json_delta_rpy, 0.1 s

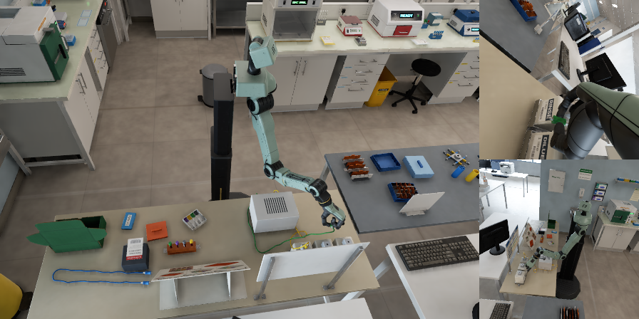R 446 -522 163, -9 -38 -92, 96 -28 2, 1, tips 22 41 127, 27 69 131, 8 54 76, -13 51 67. Base. Camera -167 -1271 1571, 9 65 -75, 100 -6 6

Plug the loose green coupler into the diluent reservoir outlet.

{"arm": {"position": {"x": -2.6, "y": -5.4, "z": 6.9}, "rotation": {"roll": -3.3, "pitch": 0.8, "yaw": -2.3}, "grip": 0.00}}
